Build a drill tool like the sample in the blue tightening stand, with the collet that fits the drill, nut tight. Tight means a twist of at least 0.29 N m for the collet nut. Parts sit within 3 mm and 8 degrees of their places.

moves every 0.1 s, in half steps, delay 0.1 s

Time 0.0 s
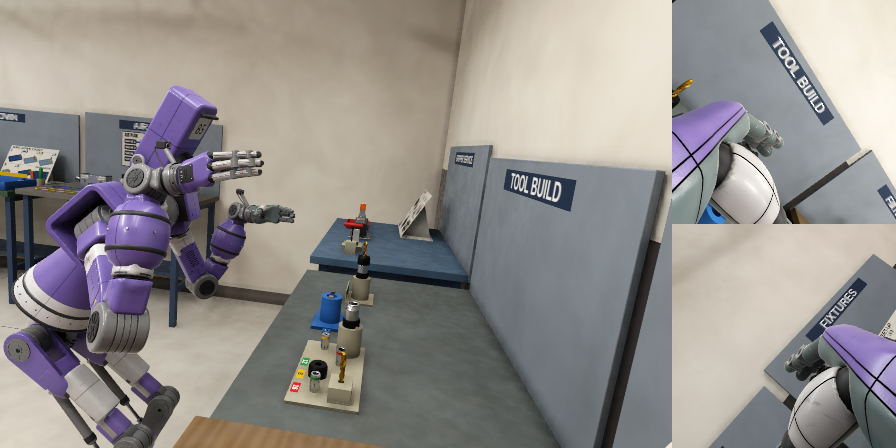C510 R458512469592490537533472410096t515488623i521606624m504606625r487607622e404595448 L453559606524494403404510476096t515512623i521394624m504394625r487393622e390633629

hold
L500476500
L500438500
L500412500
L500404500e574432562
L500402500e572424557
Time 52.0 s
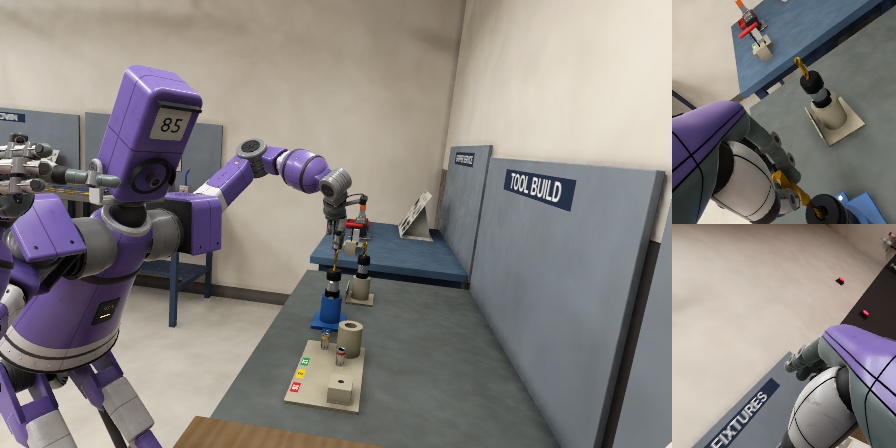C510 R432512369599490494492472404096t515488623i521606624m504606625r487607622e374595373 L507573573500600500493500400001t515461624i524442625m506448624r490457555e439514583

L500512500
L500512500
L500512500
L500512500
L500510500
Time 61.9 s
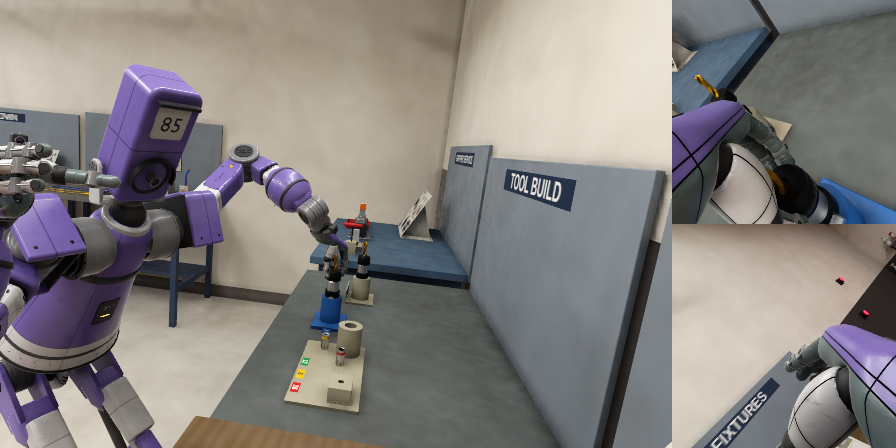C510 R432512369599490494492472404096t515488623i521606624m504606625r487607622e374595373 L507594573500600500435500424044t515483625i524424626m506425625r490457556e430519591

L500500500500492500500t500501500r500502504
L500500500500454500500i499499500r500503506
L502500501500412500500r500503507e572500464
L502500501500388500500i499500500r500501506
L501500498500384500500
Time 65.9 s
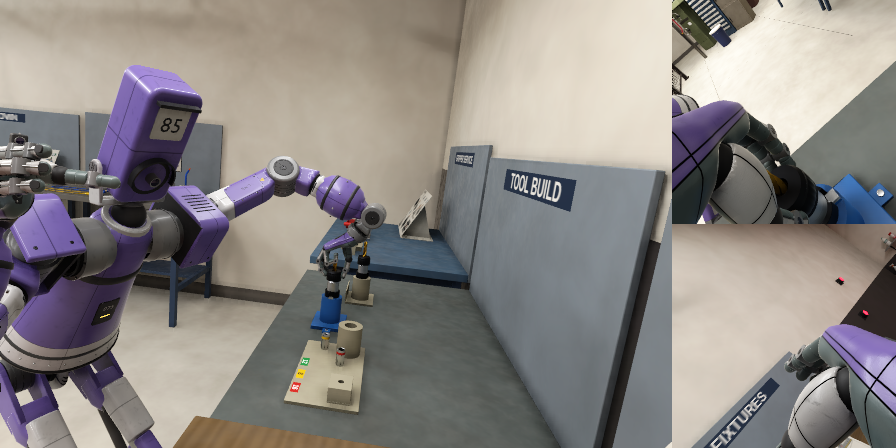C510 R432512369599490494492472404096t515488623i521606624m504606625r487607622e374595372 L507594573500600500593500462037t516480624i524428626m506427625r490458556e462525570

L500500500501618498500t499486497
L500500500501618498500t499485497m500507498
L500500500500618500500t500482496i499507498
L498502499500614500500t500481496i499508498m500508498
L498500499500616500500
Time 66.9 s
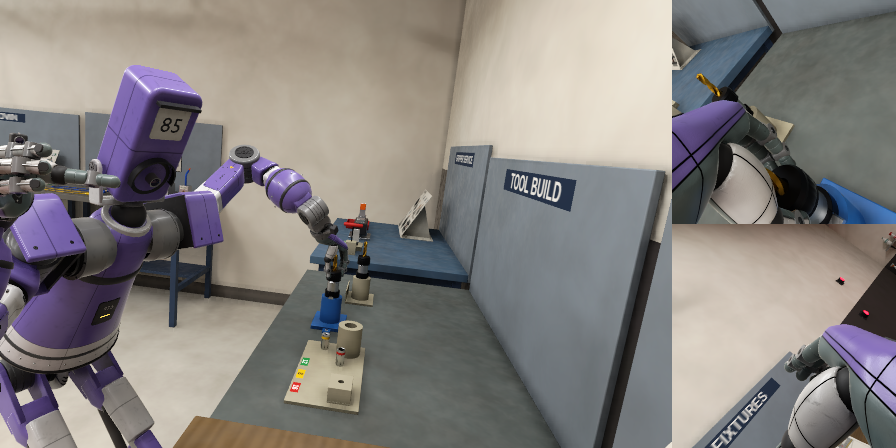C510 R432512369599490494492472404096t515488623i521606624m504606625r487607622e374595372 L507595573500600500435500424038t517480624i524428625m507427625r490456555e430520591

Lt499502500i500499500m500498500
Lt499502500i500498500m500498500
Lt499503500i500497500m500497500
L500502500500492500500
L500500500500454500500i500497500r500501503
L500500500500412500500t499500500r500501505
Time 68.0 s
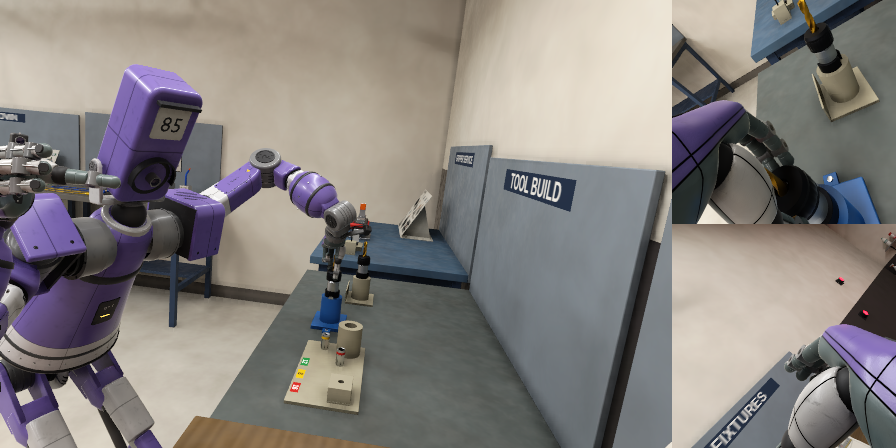C510 R432512369599490494492472404096t515488623i521606624m504606625r487607622e374595373 L507595573500600500524500403047t515485624i524422625m507422625r490458563e450521580

L500502500500384500500r500501502e550502445
L501500498500384500500
L501500498500384500500
L502500501500384500500
L501500503500386500500
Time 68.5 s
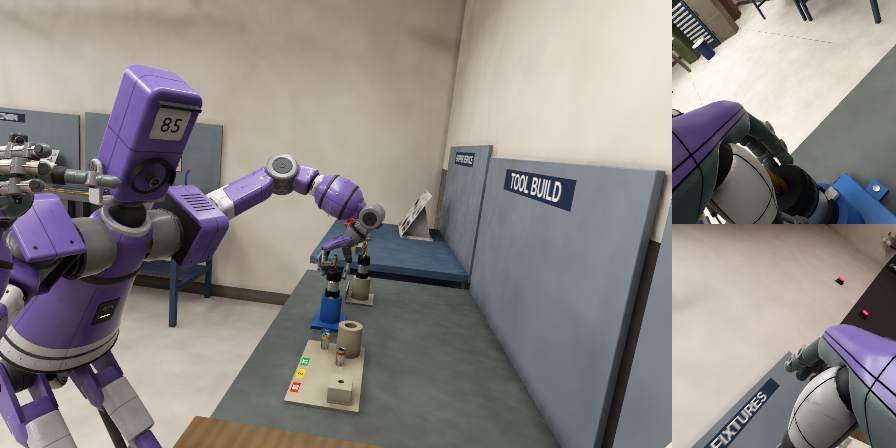C510 R432512369599490494492472404096t515488623i521606624m504606625r487607622e374595372 L507595573500600500596500472047t515484624i523422625m507422625r490460566e462525570

L499500502500386500500
L498500499500386500500
L500500500500386500500
L499500502498386499500
L498500499498384499500
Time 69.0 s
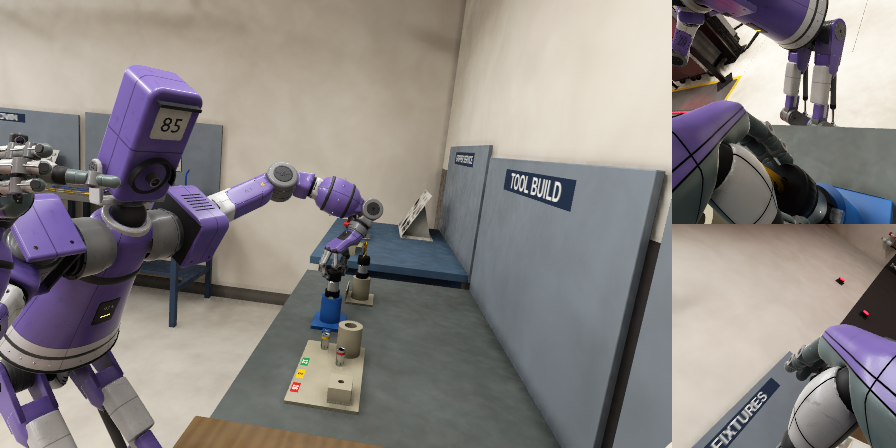C510 R432512369599490494492472404096t515488623i521606624m504606625r487607622e374595373 L507595573500600501573500568047t515484624i523422625m507422625r490460566e459530578

L498500499500386500500
L499500497500386500500
L500500500500386500500t500497500i500502500m500502500
L499500502500386500500t500495500i500505500m500505500
L499498502500390500500t500495500
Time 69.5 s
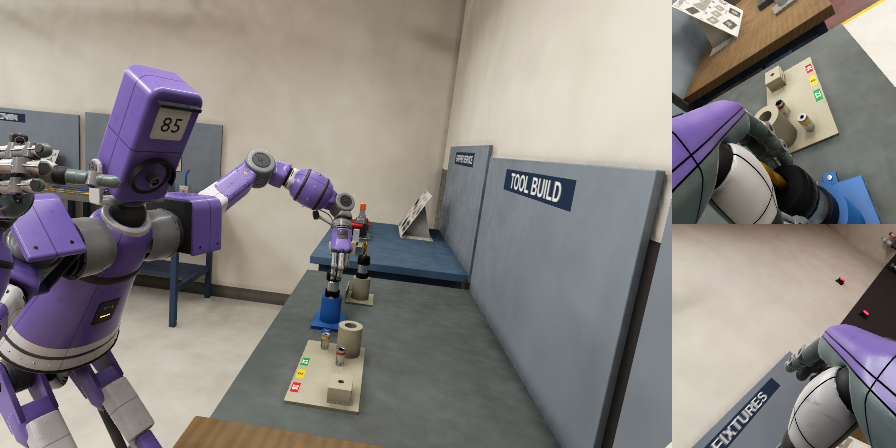C510 R432512369599490494492472404096t515488623i521606624m504606625r487607622e374595373 L507595573500600500478500598047t515484624i523423625m507422625r490460566e439521588

L497498501501428498500t500499500i500505500m500505500
L498500499501484498500t501496500i500501500m500501500
L500502500500544500500t502487498i500505499m499504499r500500498
L500502500500590500500t502478495i499509498m499508497r500500497
L500502500500612500500t501477494i499510498m499509497
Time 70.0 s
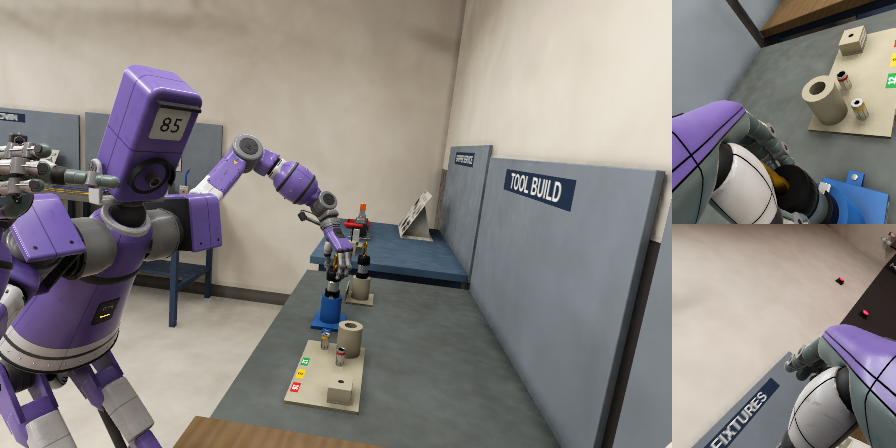C510 R432512369599490494492472404096t515488623i521606624m504606625r487607622e374595373 L507594573500600500442500582039t516481625i524426625m506427625r490460566e432514585

L501500498500618500500t501477494i499513498m500511497r500500497
L500500500500616500500t500477494r500500497
L500500500500618500500i499513497e584548467
L500500500500616500500t500478494m500510497r500500497
L500502500500618500500t500480495i499511497m500509497
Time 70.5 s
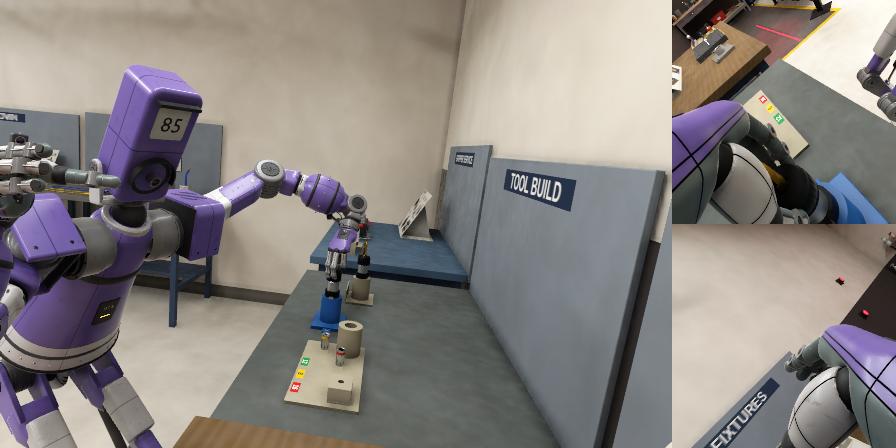C510 R432512369599490494492472404096t515488623i521606624m504606625r487607622e374595372 L507595573500600500539500592037t516479624i524427626m506427625r490459561e451530586

L500502500500618500500t500482496i499510498r500499497
L498500499502616501500
L500500500502618501500r500499498
L500500500500616500500e505460461
L499500502500614500500
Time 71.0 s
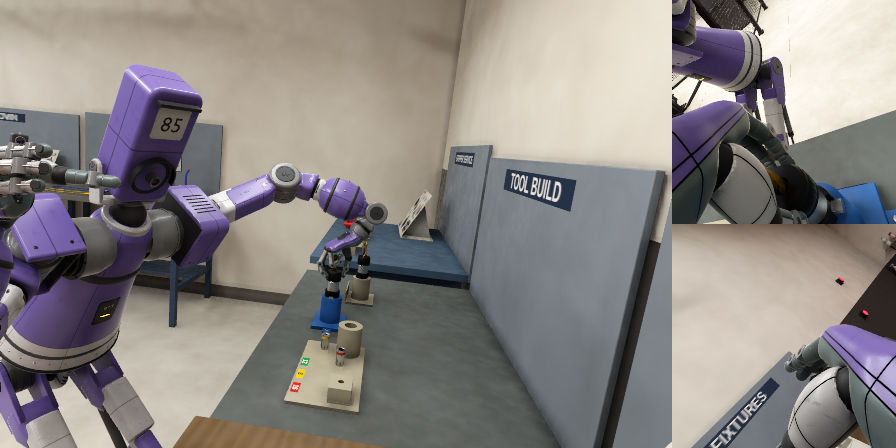C510 R432512369599490494492472404096t515488623i521606624m504606625r487607622e374595373 L507595573500600500599500511037t514479624i524427625m506427625r490458557e463530573

L499500502500616500500r500499499
L499500502500616500500e464462509
L499500502500616500500
L499500502500616500500
L499500502500616500500
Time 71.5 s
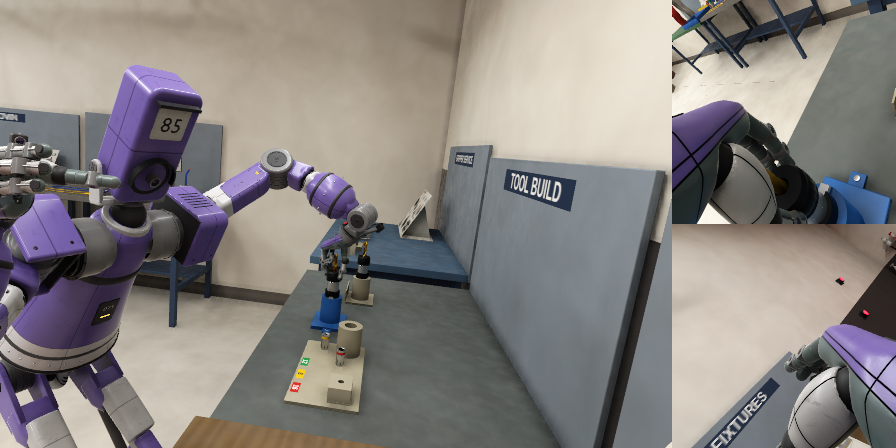C510 R432512369599490494492472404096t515488623i521606624m504606625r487607622e374595372 L507595573500600500561500421037t514480624i524427625m506428625r490457556e457519572

L499500502500614500500t502481496m500508498e431502565
L499500502500614500500m500507498
L502500501500616500500
L502500501500608500500t501486497i499507499m500505499
L500500500500568500500t500495500i500502500m500502500
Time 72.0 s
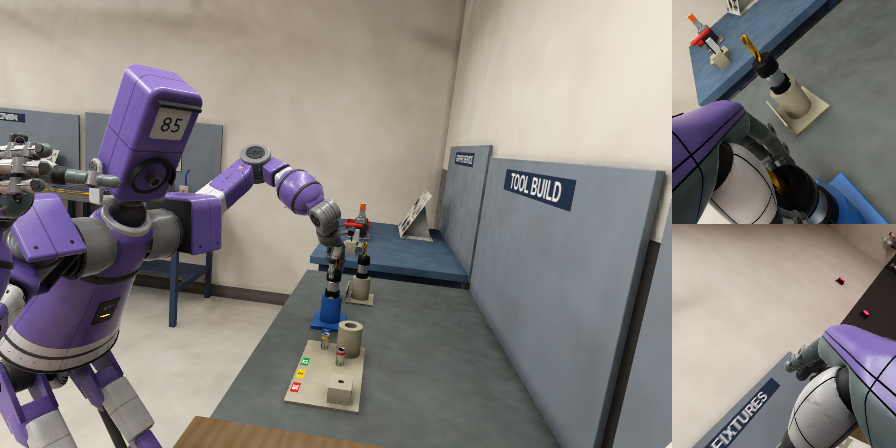C510 R432512369599490494492472404096t515488623i521606624m504606625r487607622e374595373 L507595573500600500461500408037t515480624i524427625m506428625r490457556e438519587

L500500500500528500500t500501500i500499500m500499500
Li500499500m500499500
Lt500502500i500498500m500498500
Lt500502500i500498500m500498500
Lt500504500i500497500m500496500
Lm500497500r500500501
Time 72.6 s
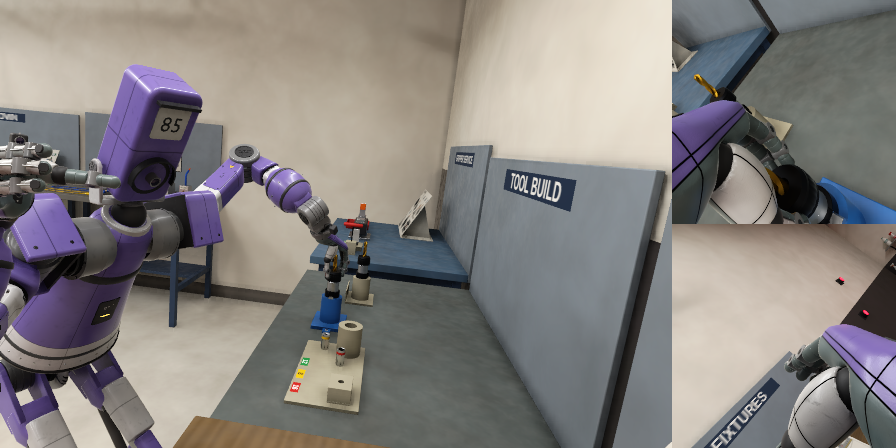C510 R432512369599490494492472404096t515488623i521606624m504606625r487607622e374595373 L507595573500600500435500424043t515483625i524425625m506425625r490457556e430519591

L500500500500492500500t500502500r500501505
L499500502500452500500
L502500501500412500500t500499500r500501505e572500464
L502502501500388500500r500501505
L501502498500382500500r500501505
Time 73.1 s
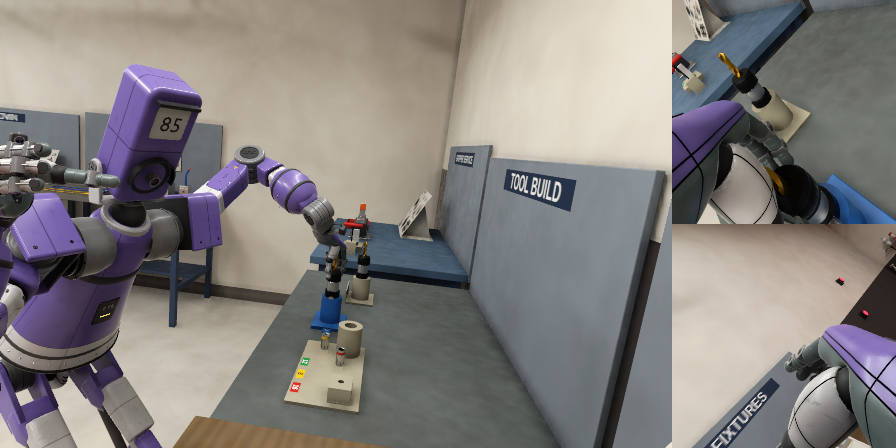C510 R432512369599490494492472404096t515488623i521606624m504606625r487607622e374595373 L507595573500600500461500408048t515485625i524422625m506422625r490458561e437520588

L498502499500382500500
L500500500502386501500
L500500500501384503500
L500500500500386500500
L500500500500386500500e538520470
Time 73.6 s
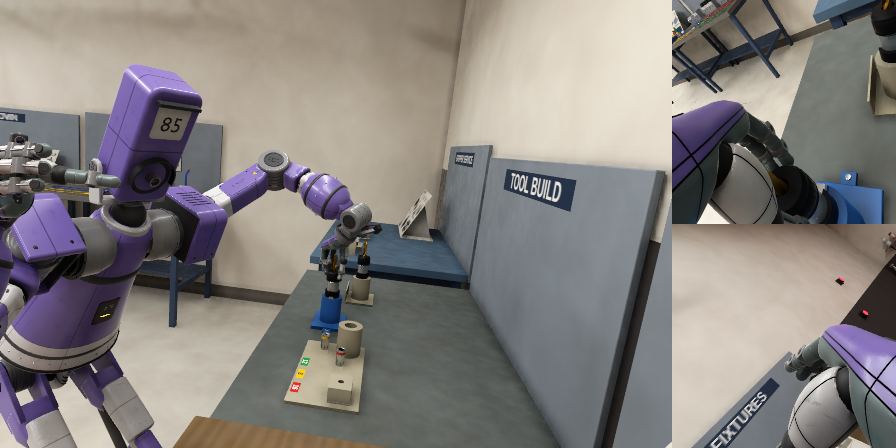C510 R432512369599490494492472404096t515488623i521606624m504606625r487607622e374595373 L507595573500600500562500422047t515485625i524422625m506422625r490459566e457522575

L500500500500386500500e532514470
L502500501500384500500
L502500501500384500500
L499500502498384499500
L499500502500386500500
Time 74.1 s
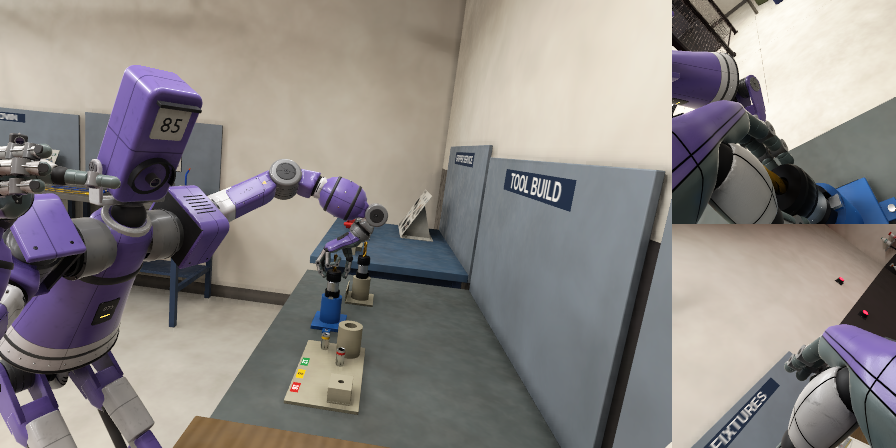C510 R432512369599490494492472404096t515488623i521606624m504606625r487607622e374595372 L507595573500600500599500514047t515485625i524422625m506422625r490459566e464528571

L498500499500386500500
L498500499500386500500
L498500499498384499500
L500500500498386499500
L501500498500386500500
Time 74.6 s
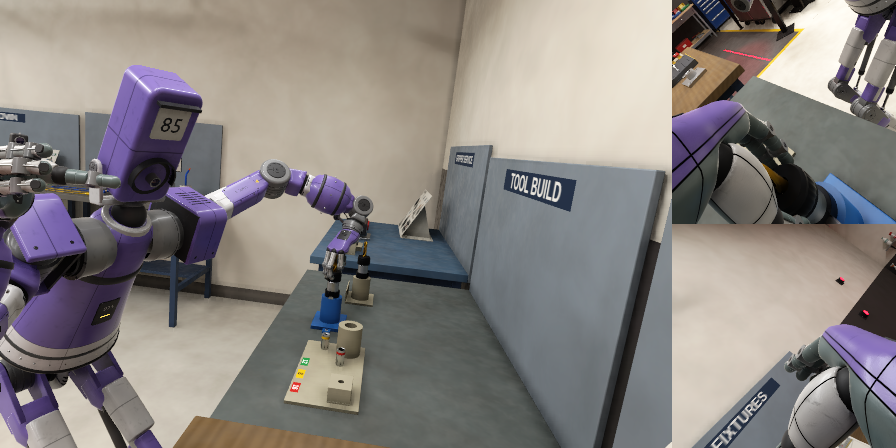C510 R432512369599490494492472404096t515488623i521606624m504606625r487607622e374595373 L507595573500600500538500592047t515485625i524422625m506422625r490459566e451528584

L500498500500386500500t500497500i500503500m500503500
L498498499500382500500t500494500i500505500m500505500
L497500501500390500500i500505500
L497500501500430500500t500499500i500501500m501500500
L499500502501482498500t500493498i499502499m500502499
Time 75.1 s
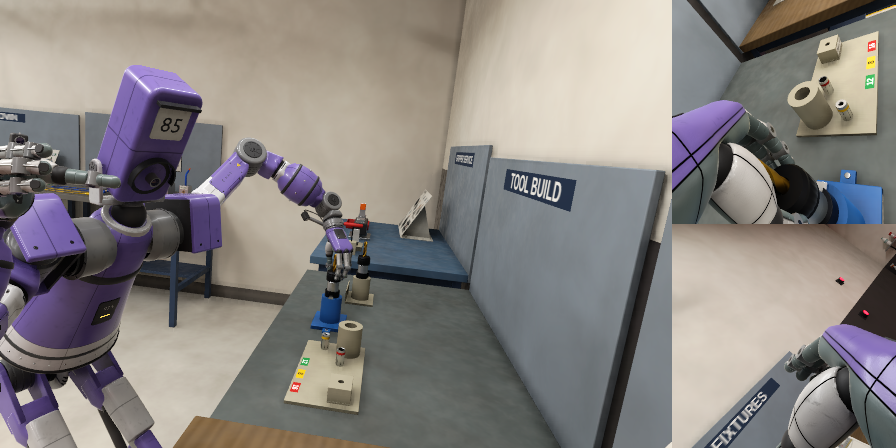C510 R432512369599490494492472404096t515488623i521606624m504606625r487607622e374595372 L507595573499600500440500580041t515482625i524426626m506426625r490459566e432513585

L500500500501544498500t501485497i499507499m500507498r500500497
L500500500500590500500t502477495i499511498m499511497
L503500499500614500500t501479495r500500497
L502500501500620500500t500477494i499512497m500512496r500500497
L500500500500618500500e583562486
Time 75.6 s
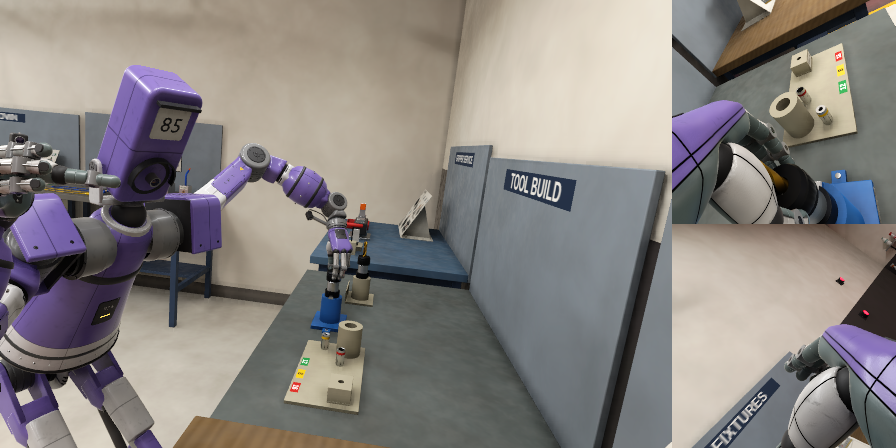C510 R432512369599490494492472404096t515488623i521606624m504606625r487607622e374595372 L507595573500600500477500597037t517479624i524427625m506427625r490459563e438520588

L500500500500618500500r500500497
L500500500500618500500t499478495m500511497r500500497
L500500500500616500500
L500500500502620501500t499479495i498511498r500499497
L500500500502618501500t499481495i499510498
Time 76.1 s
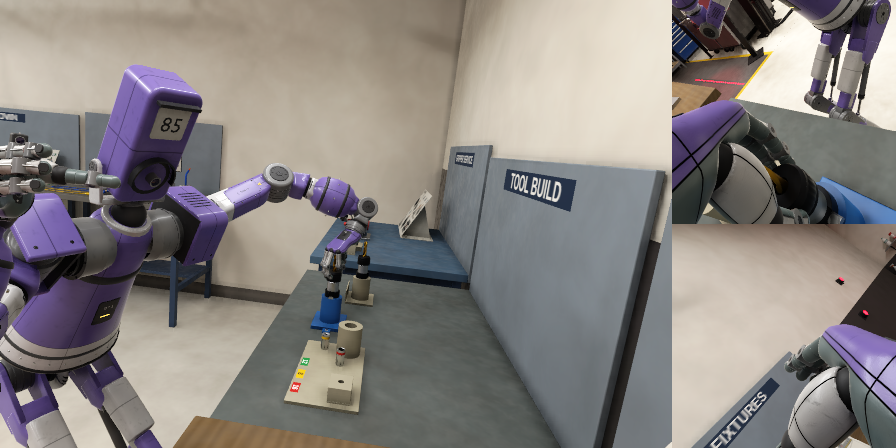C510 R432512369599490494492472404096t515488623i521606624m504606625r487607622e374595372 L507595573501600499572500569037t516479624i524428625m506427625r490459559e458531580

L500500500500620500500t499482496i499509498m500510497
L500500500500618500500t499483496r500499499
L500500500500616500500t500484497i499508499
L500500500500614500500m500509498r500499499
L500500500500616500500
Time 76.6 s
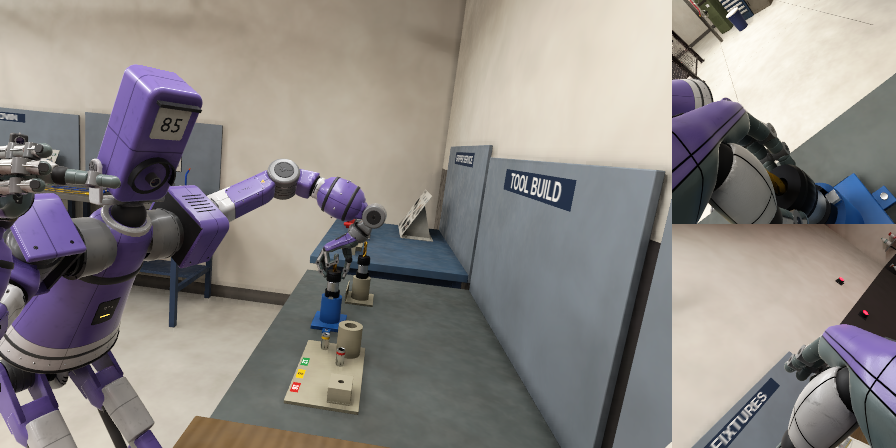C510 R432512369599490494492472404096t515488623i521606624m504606625r487607622e374595373 L507595573500600499596500472037t515480624i524428625m506427625r490458556e462526572

L500500500500618500500e457468521
L500500500500618500500t500485497i499507499m500508498
L500500500500614500500t500486497i499506499m500507498
L499500502500612500500t500487497i499505499
L499500502501614498500m500506498
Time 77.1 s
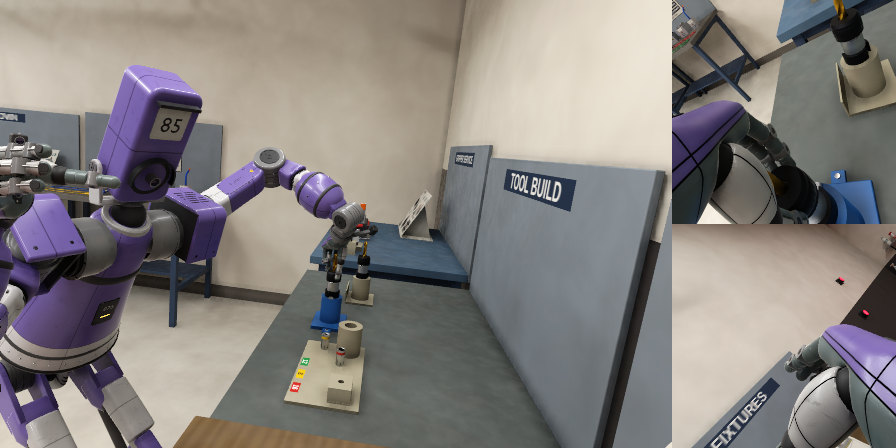C510 R432512369599490494492472404096t515488623i521606624m504606625r487607622e374595372 L507595573500600499523500403038t515480625i524428625m506427625r490457556e450520579

L500500500501614498500e414500554
L500500500500606500500t499489498i500504499m500505499
L497500501500570500500t500496500i500501500m500502500
L499500502500528500500t500501500i500499500m500499500
Lt500502500m500499500
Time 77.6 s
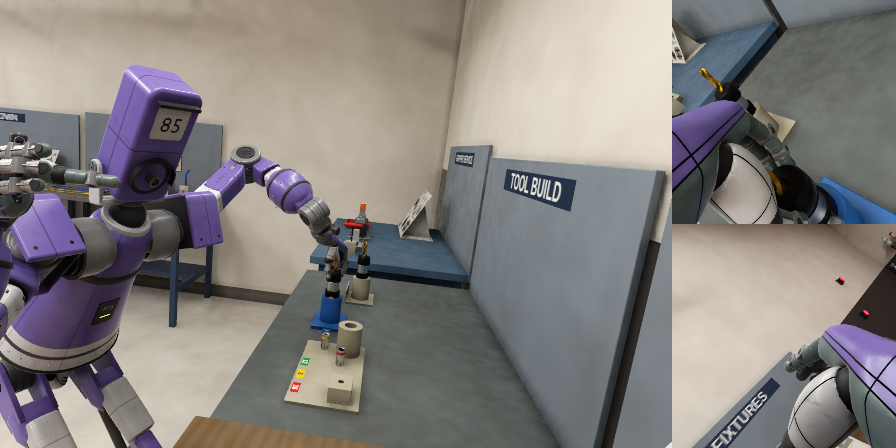C510 R432512369599490494492472404096t515488623i521606624m504606625r487607622e374595372 L507595573500600500437500423038t516481624i524427625m506427625r490457556e431520591

Lt499502500i500498500m500498500
Lt499502500i500498500m500498500
Lt499504500i500496500m500496500
L500500500t500503500i500497500m500497500
L500500500500492500500t500501500i500497500r500502504
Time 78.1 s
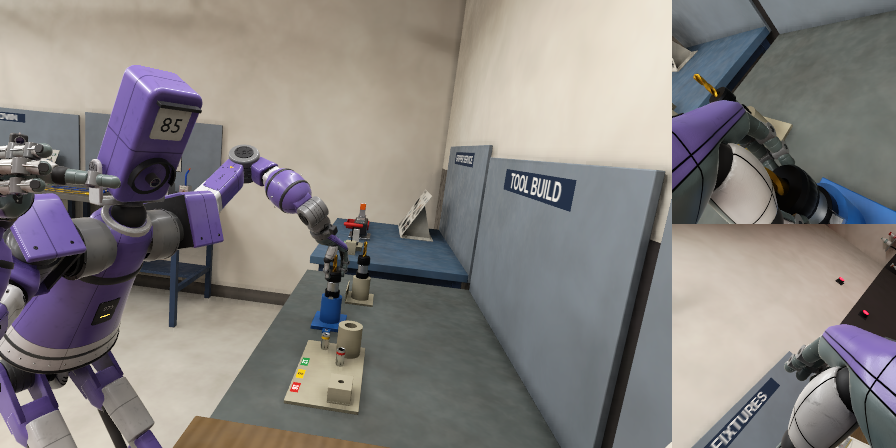C510 R432512369599490494492472404096t515488623i521606624m504606625r487607622e374595372 L507595573500600500435500424045t515484625i524425625m506424625r490457556e430520591

L500500500500452500500r500501505
L500500500500410500500r500500507
L501502498500388500500r500501506e590504452
L501502498499384502500t500499500r500501505
L500500500499384502500
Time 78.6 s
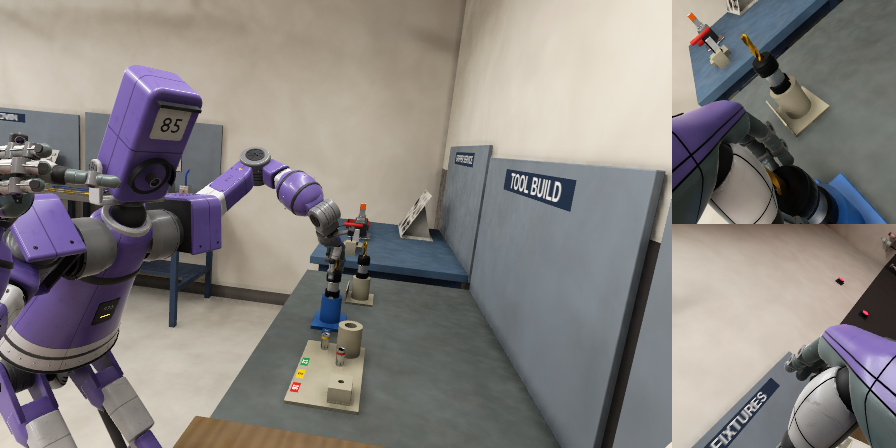C510 R432512369599490494492472404096t515488623i521606624m504606625r487607622e374595372 L507595573500600500482500402048t515485625i524422625m506422625r490458563e442521586

L500500500502386501500
L500500500502386501500r500500501e560508447
L500500500500388500500e549504448
L500500500500386500500
L500500500500384500500
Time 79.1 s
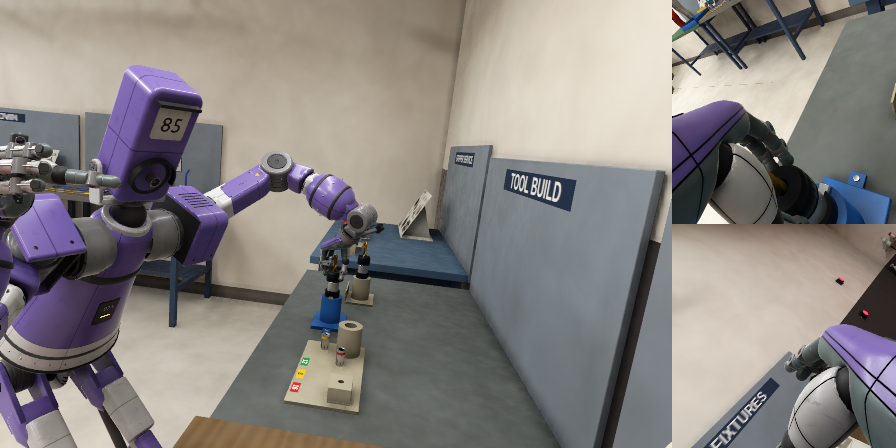C510 R432512369599490494492472404096t515488623i521606624m504606625r487607622e374595372 L507595573500600500575500434048t515485625i524422625m506422625r490459566e459522572

L500500500500384500500
L502500501500386500500
L500500500498386499500
L500502500498384499500
L499500502500384500500
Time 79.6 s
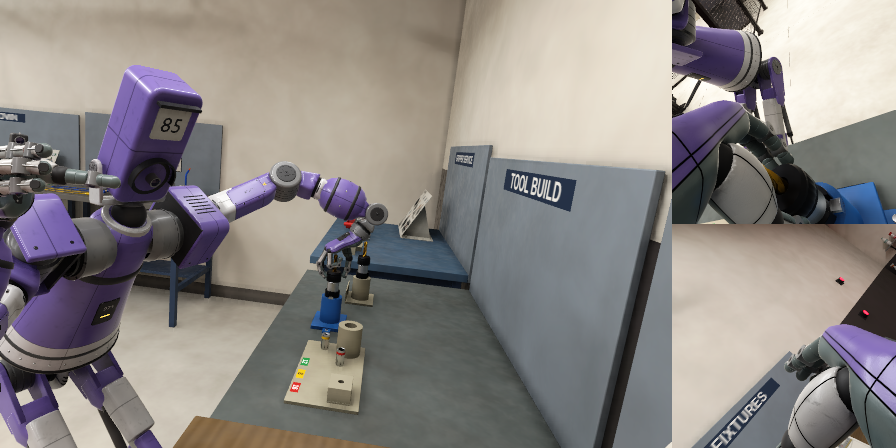C510 R432512369599490494492472404096t515488623i521606624m504606625r487607622e374595372 L507595573500600500595500532048t515485625i524422625m506422625r490459566e463529573

L499500502500384500500
L498500499500386500500
L498500499500386500500
L498500499498384499500
L498498499498386499500t500497500i500503500m500503500
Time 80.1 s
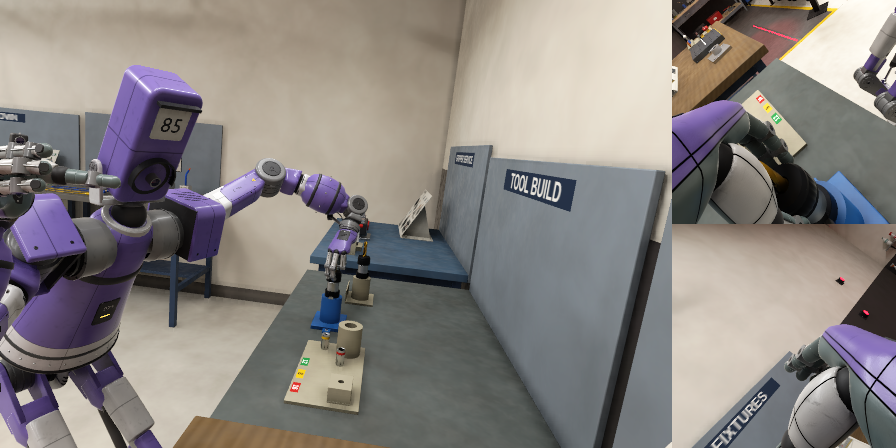C510 R432512369599490494492472404096t515488623i521606624m504606625r487607622e374595372 L507595573500600501520499598048t515485625i524422625m506422625r490459566e447527586

L500500500500386500500t500495500i500505500m500505500
L499500502500392500500i500505500m500505500
L497500501500432500500t500499500i500505500m500505500
Lt500501500i500506500m500505500
Lt501492499i499504499m500504499
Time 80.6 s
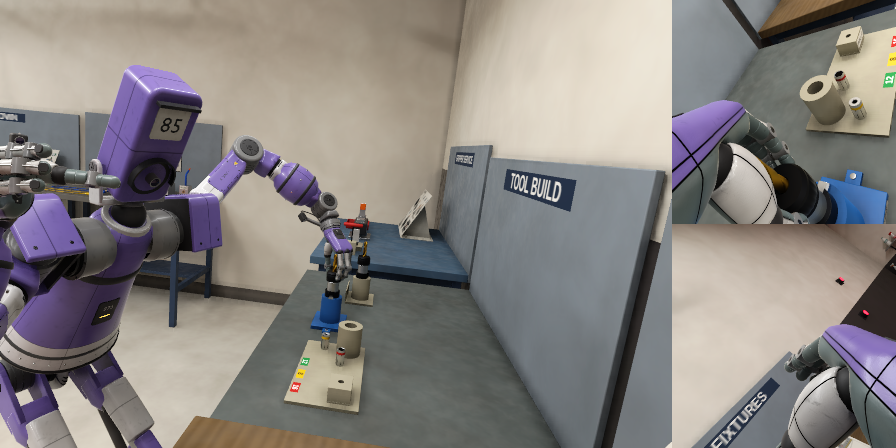C510 R432512369599490494492472404096t515488623i521606624m504606625r487607622e374595372 L507595573500600499435500576041t515482625i524426626m506426626r490459566e430512585

Lt502476494i498510497m500510496r500500498
Lt504462487i498516495m499516493r500500497
Li498517495m499517493
L502498501500508500500t502473492i498513497m499513495r500500497
L502498501500546500500r500500497
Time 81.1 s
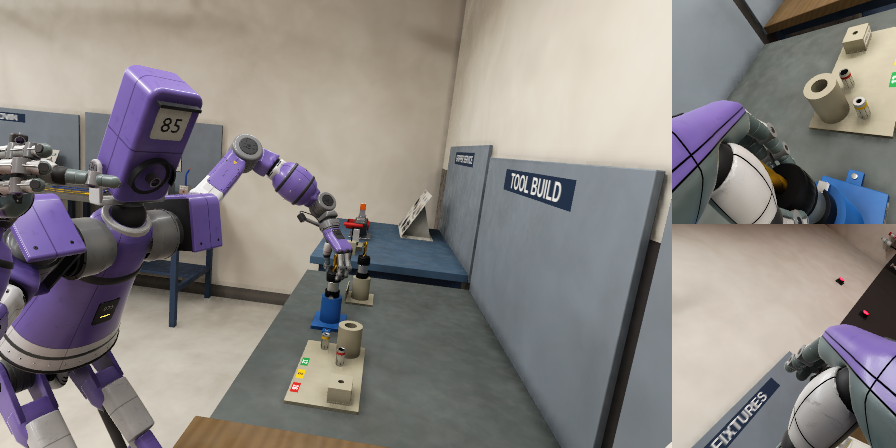C510 R432512369599490494492472404096t515488623i521606624m504606625r487607622e374595372 L507595573500600500434500575036t516479624i524428625m506427625r490459563e430512585

L501498498500590500500
L501498498500614500500t501469490i499516496m500515495r500500497
L500498500500618500500t502466488i499517495m500516494
L500498500500614500500t502462486i498519495m500518493r500499497
L500498500500618500500e585546465
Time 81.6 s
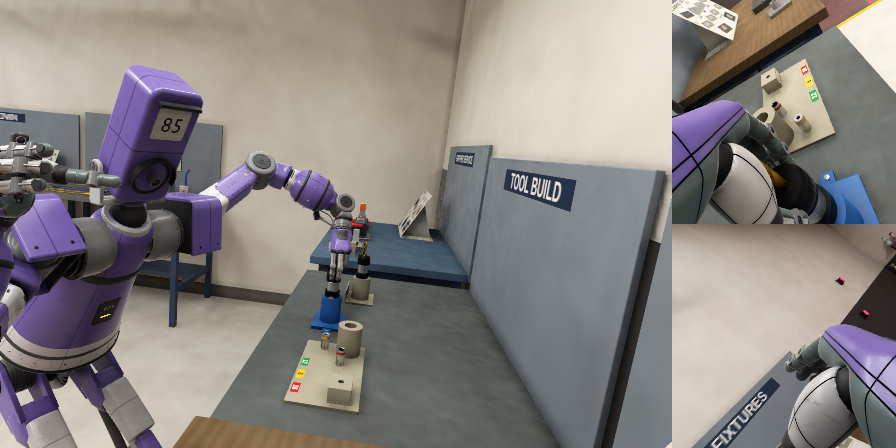C510 R432512369599490494492472404096t515488623i521606624m504606625r487607622e374595372 L507595573500600500501500600037t516479624i524428625m506428625r490459559e443525588

L500498500500618500500r500499498
L500498500500616500500r500499498
L500498500500614500500
L500500500500616500500
L499500497500618500500
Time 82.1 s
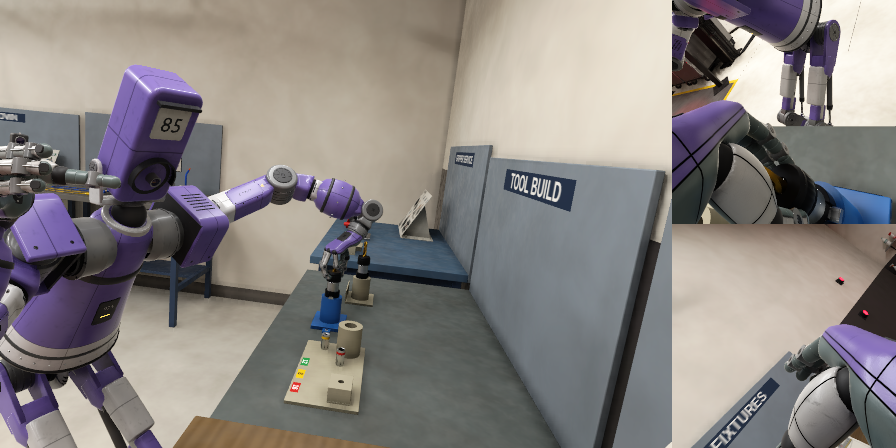C510 R432512369599490494492472404096t515488623i521606624m504606625r487607622e374595372 L507595573500600500587500549036t516479624i523427625m505427625r490458556e461532577

L501498498500612500500e505458461
L500498500500592500500t501463486r500499500
L498498499500568500500
L500498500500556500500
L498498499500552500500
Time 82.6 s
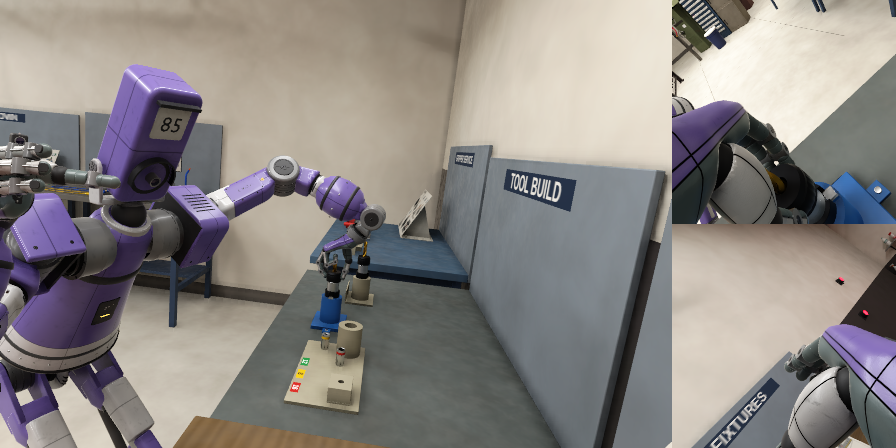C510 R432512369599490494492472404096t515488623i521606624m504606625r487607622e374595373 L507596573500600500593500464036t515479624i523428625m505428625r490457556e462524570

L498498499500552500500t501466488i499517496m500517494
L498498499500550500500t501472492i499514497m501514496
L498498499500540500500t501468490i498516496m500516495
L497498501500524500500t501472491i498514496m500514495
L499498502500518500500t500473492i498513497
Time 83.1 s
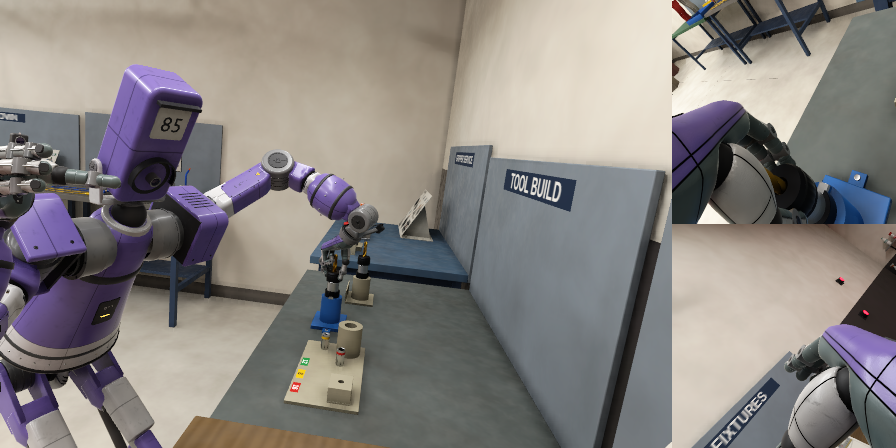C510 R432512369599490494492472404096t515488623i521606624m504606625r487607622e374595373 L507595573500600500569500428037t514479624i524428625m506427625r490457556e458521572

L500498500500518500500t501469490i499515496m500515494
L500500500500498500500t502465488i498516496m500516494
hold
hold
Lm499517494
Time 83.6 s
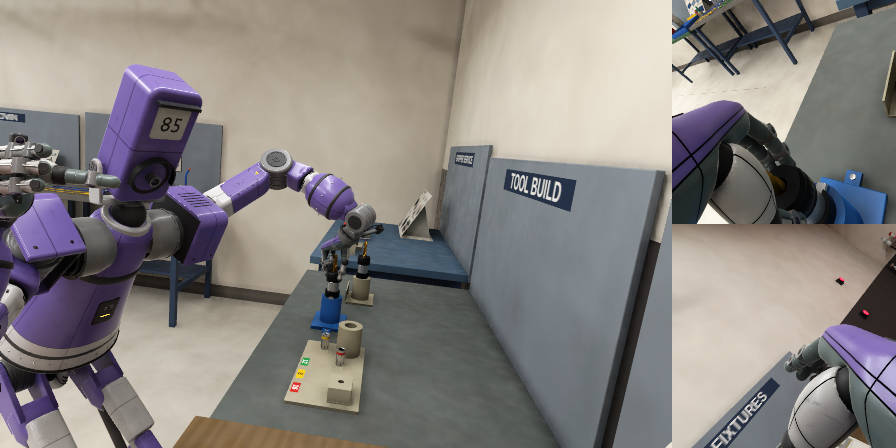C510 R432512369599490494492472404096t515488623i521606624m504606625r487607622e374595373 L507596573500600500564500424036t513479624i524428625m506427625r490457556e458520572

hold
L498500499500502500500t504462486i498518495m499519493
L498498499500514500500m500519493
L498498499500526500500
L498500499500524500500
hold
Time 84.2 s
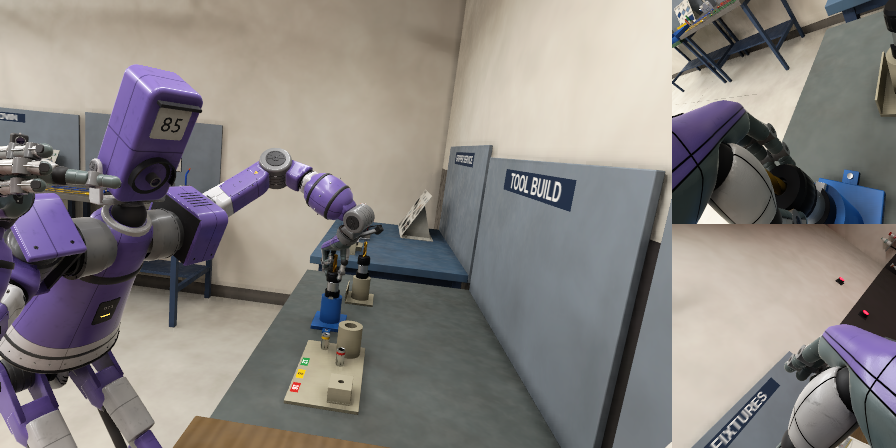C510 R432512369599490494492472404096t515488623i521606624m504606625r487607622e374595373 L507596573500600500557500418036t514479624i524428625m506428625r490457556e456520573

hold
L499498502500512500500
L499498502500522500500
L500500500500528500500
L500500500500526500500
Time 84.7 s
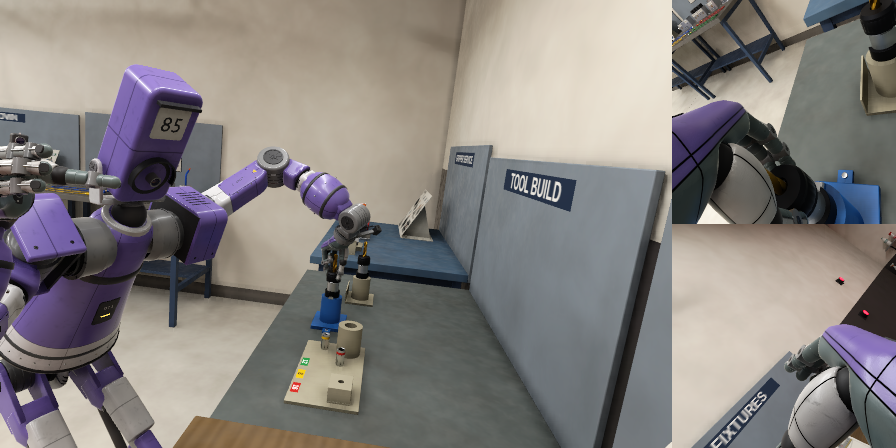C510 R432512369599490494492472404096t515488623i521606624m504606625r487607622e374595373 L507596573500600500547500412036t515480624i524428625m506428625r490457556e455519574

L500500500500516500500
hold
L500500500500502500500
hold
L501500503500504500500
L502500501500514500500
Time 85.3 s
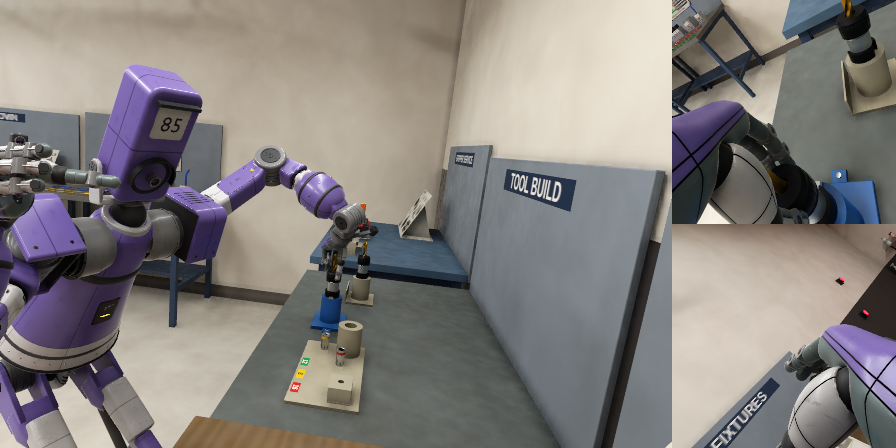C510 R432512369599490494492472404096t515488623i521606624m504606625r487607622e374595373 L507596573500600500536500407036t516480624i524428625m506428625r490457556e453519576

L500500500500526500500
L500500500500522500500
hold
Lt499462486m500517494
hold
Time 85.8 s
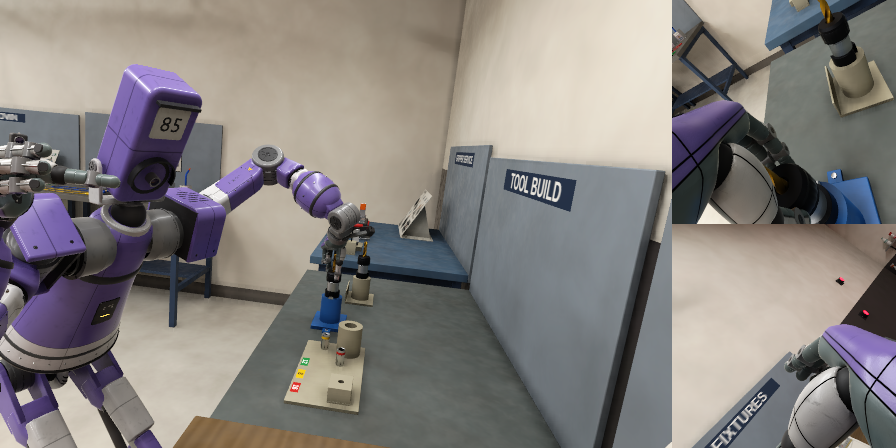C510 R432512369599490494492472404096t515488623i521606624m504606625r487607622e374595373 L507596573500600500524500403036t517480624i524428625m506429625r490457556e451518577

Lt498471491i499514496m500513495
Lt499490498i500505499m500504499
Lt500501500i500499500m500499500
Lt500501500i500499500m500499500
Lt500502500i500498500m500498500
L502500501t500502500i500498500m500498500
Lt500506500i500495500m500495500r500501502
Lt499509500i500490500m501490500r500501505
